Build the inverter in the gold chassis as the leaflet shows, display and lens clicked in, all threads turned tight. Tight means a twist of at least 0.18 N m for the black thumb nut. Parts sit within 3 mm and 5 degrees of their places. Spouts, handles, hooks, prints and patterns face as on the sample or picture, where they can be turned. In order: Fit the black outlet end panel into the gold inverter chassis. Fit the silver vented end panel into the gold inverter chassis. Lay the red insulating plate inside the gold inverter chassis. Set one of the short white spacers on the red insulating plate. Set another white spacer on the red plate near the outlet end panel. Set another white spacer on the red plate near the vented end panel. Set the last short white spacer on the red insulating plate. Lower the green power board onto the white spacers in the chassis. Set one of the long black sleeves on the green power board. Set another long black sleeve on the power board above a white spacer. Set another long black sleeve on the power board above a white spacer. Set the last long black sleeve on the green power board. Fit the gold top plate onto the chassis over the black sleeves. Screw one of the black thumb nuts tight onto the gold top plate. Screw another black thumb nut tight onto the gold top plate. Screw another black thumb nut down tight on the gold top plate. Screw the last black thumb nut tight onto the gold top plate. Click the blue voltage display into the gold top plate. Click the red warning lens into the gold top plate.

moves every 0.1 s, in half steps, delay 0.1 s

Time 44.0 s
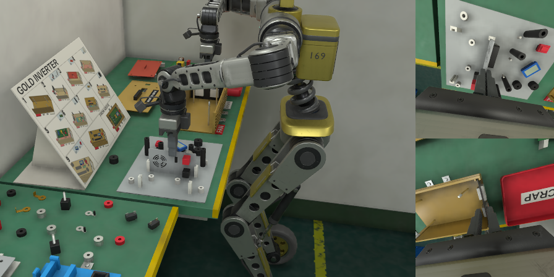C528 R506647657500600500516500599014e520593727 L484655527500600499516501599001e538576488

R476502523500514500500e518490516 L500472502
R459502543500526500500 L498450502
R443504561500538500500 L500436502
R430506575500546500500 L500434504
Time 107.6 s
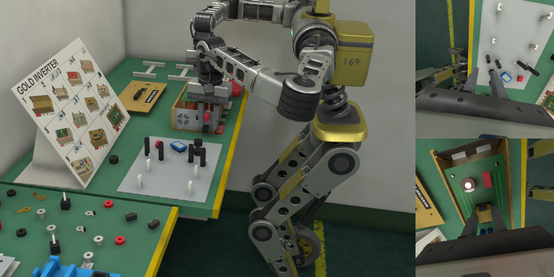C528 R501645625500600500599500484029e523593694 L507639539500600500403500526029e555593486

R500536500
hold
hold
R500524500
R500512500
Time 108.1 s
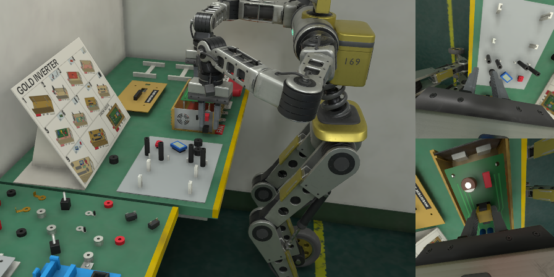C528 R501645625500600500599500484029e523593694 L507639539500600500403500526029e555593486

R500500500
R500490500
R500488500
hold
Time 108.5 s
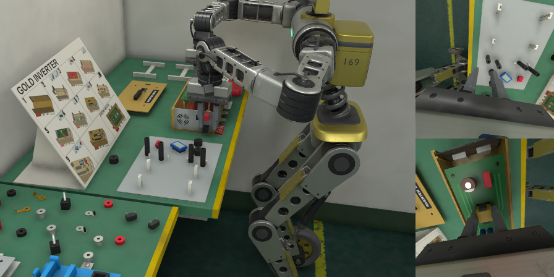C528 R501643625500600500599500484029e523593694 L507639539500600500403500526029e555593486

R500500498
hold
hold
hold
R502504500
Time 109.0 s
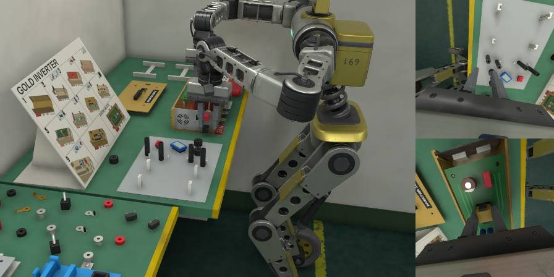C528 R501644625500600500599500484029e523593694 L507639539500600500403500526029e555593486

R502508500
R500512502e500498502
R500512502
R500512502
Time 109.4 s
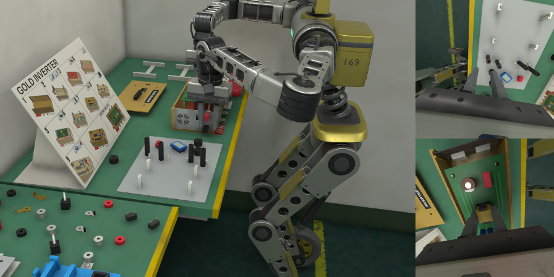C528 R502645625500600500599500484029e523592694 L507639539500600500403500526029e555594486

hold
hold
R500506502
R500500502
R500494502
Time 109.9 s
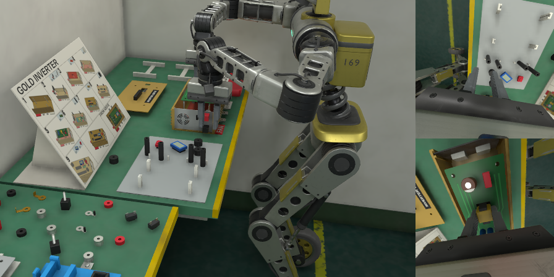C528 R502645625500600500599500484029e523592694 L507639539500600500403500526029e555594486

R500490500
hold
hold
R500500500
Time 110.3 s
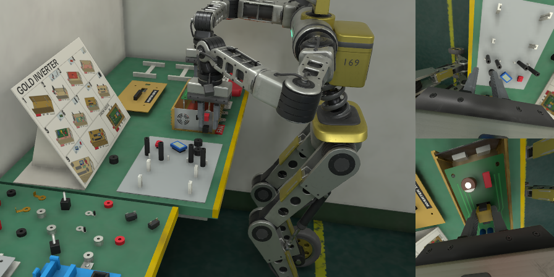C528 R502644625500600500599500484029e523592694 L507639539500600500403500526029e555594486

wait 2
R496500500
R492500501
R494502501
R498504500
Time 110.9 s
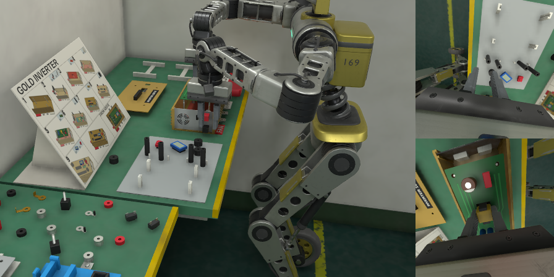C528 R500644625500600500599500484029e523592694 L507639539500600500403500526029e555594486

R500506500
R500506500
R500508500
R502508500
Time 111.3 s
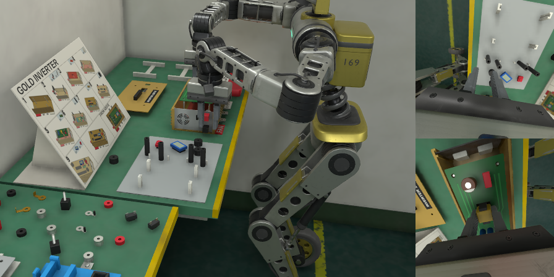C528 R500646625500600500599500484029e523593694 L507639539500600500403500526029e555594486

hold
R500502500
hold
hold
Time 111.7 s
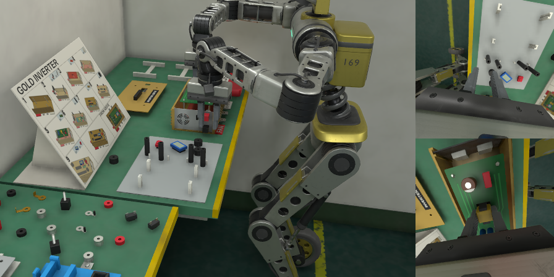C528 R501647625500600500599500484029e523594694 L507639539500600500403500526029e555594486

R500504500
R500510500
R500512500
R500512500
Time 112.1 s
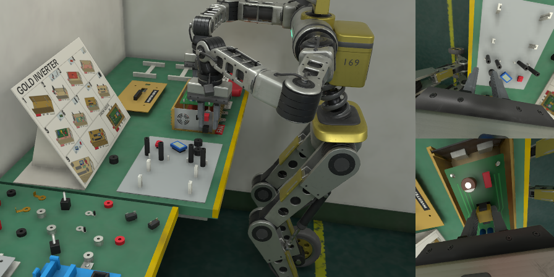C528 R500649625500600500599500484029e523594694 L507639539500600500403500526029e555594486

hold
hold
hold
R500508500
R500522500
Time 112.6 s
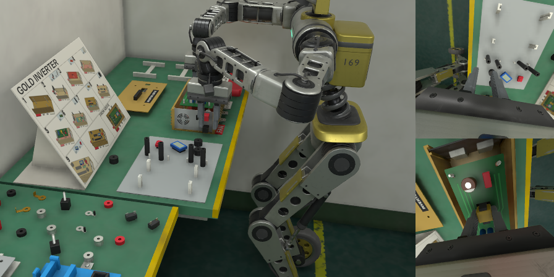C528 R501650625500600500599500484029e523595694 L507639539500600500403500526029e555594486

R500538500
R500548500498500500500
R502546502
R500534502
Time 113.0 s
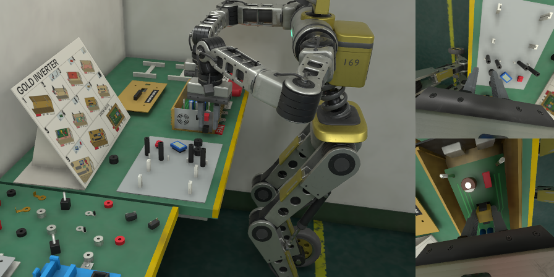C528 R501659625500600499599500484029e523601694 L507639539500600500403500526029e555594486

R500522500
R500514498
R500506500
R500502500
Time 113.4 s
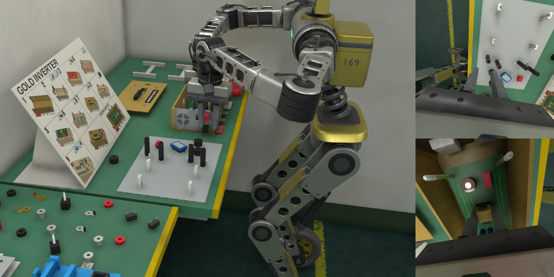C528 R501663625500600500599500484029e523602694 L507639539500600500403500526029e555594486

hold
hold
R500502500500500500513 L498508500500492500506
L496516500500480500500
L492530499500464500500
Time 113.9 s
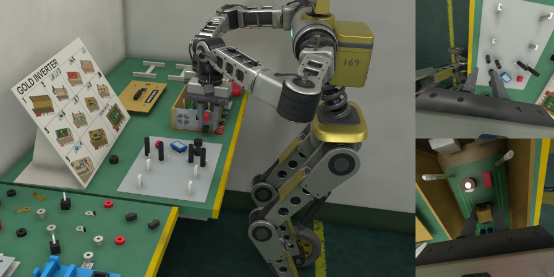C528 R501663625500600500599500484042e523602694 L507640539500600500402500522035e555594486

R500496500 L488540497500452500500
R500484500 L486544498500448500500
R500466500 L488542497500450500500
R500440500e498466504 L492532499500466500500
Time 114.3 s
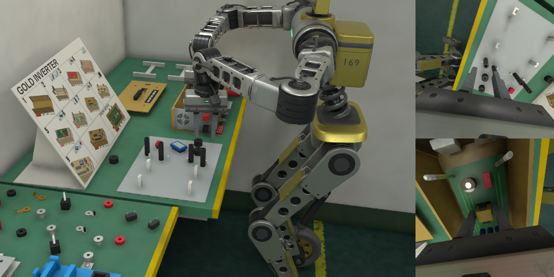C528 R501661625500600500599500484042e523601694 L504649539500600500401500487035e554596487

R500422500500500498491e498456504 L496522500500482500500
R498428504e498460502 L498514500
R498448514
R492468537500500500500 L500500500
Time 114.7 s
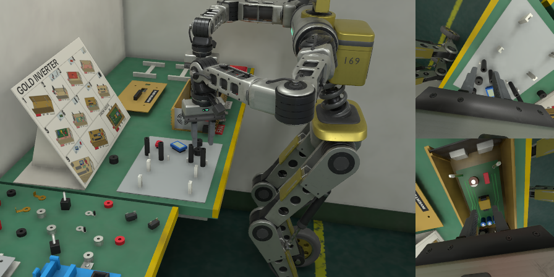C528 R500646626501600500599499484033e523593695 L504654538500600500403500474035e553597487

R487482564
R480490593
R476490609
R475490618
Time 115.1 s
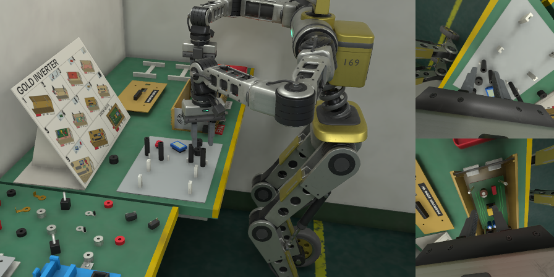C528 R496642645500600499599500484033e531592709 L503653539500600500403500474035e554597487

R475490618e552488565
R475490618
R473488618
R473488620
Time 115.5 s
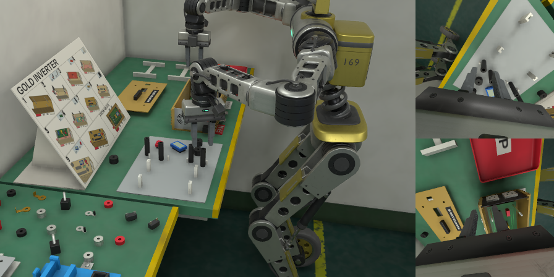C528 R492640668501600499599499484033e542591722 L504653538500600500403500474035e554597487

R475488618
R475488618
R473488618
R475488618e520492514
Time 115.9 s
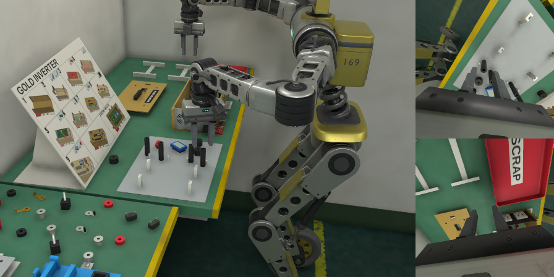C528 R486637694501600499599499484033e550591728 L504653538500600500403500474035e554597487

R477490611e513488509
R480496593
R486504568
R490514537
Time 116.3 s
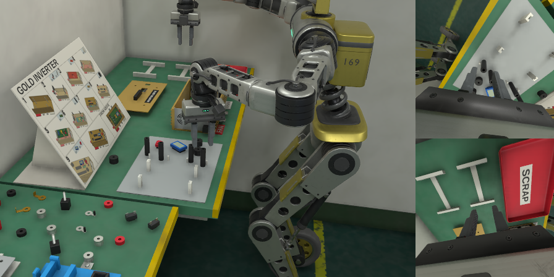C528 R481636716501600499599499484033e552589729 L504653539500600500403500474035e554597487

R494524517
R498520504
hold
R500502498
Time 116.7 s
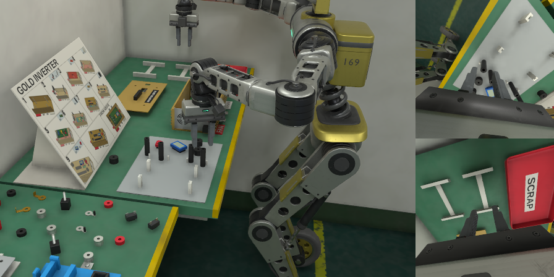C528 R481639720501600499599499484033e551591729 L504653539500600500403500474035e554596487

hold
hold
R500500500
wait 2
L500516500
